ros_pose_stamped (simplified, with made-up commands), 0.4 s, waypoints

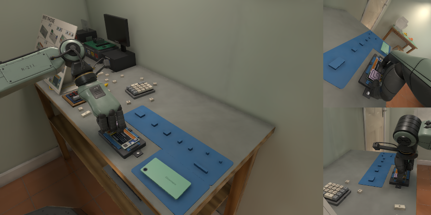R 373 -222 21, 0 -2 -100, -21 -98 2, 16, tips 22 31 128, 23 78 130, 8 53 83, -13 49 73. Camera 40 -660 461, 67 48 -56, 58 -82 -2
pose: {position: {x: 0.3734, y: -0.2221, z: 0.0211}, orientation: {x: 0.994, y: -0.105, z: 0.003, w: 0.009}}
gripper: {position: 0.0155}
thumb: {thumb_x: 0.0221, thumb_y: 0.0309, thumb_z: 0.1281}
index: {index_x: 0.0233, index_y: 0.0783, index_z: 0.1301}
middle: {middle_x: 0.0083, middle_y: 0.0528, middle_z: 0.0827}
ring: {ring_x: -0.0133, ring_y: 0.0495, ring_z: 0.0732}

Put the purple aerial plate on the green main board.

pose: {position: {x: 0.3734, y: -0.2221, z: 0.0171}, orientation: {x: 0.994, y: -0.105, z: 0.003, w: 0.009}}
gripper: {position: 0.0152}
thumb: {thumb_x: 0.0224, thumb_y: 0.0308, thumb_z: 0.1282}
index: {index_x: 0.0230, index_y: 0.0777, index_z: 0.1298}
middle: {middle_x: 0.0083, middle_y: 0.0528, middle_z: 0.0826}
ring: {ring_x: -0.0133, ring_y: 0.0495, ring_z: 0.0731}
